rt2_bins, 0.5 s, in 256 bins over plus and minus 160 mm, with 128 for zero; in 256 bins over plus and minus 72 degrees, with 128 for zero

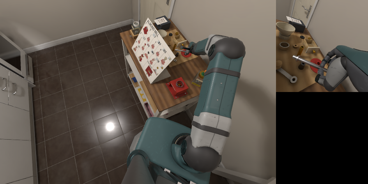R 771 120 985, 13 18 -98, 99 -8 11, 0, tips 18 35 106, 20 55 108, 7 45 63. Base. Head 24 66. Camera -5 197 1725, 37 16 -91, 40 -92 0

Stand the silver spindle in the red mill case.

0 111 125 179 107 117 150 255 128 128 128 128 128 128 128 128 128 128 128 128 128 128
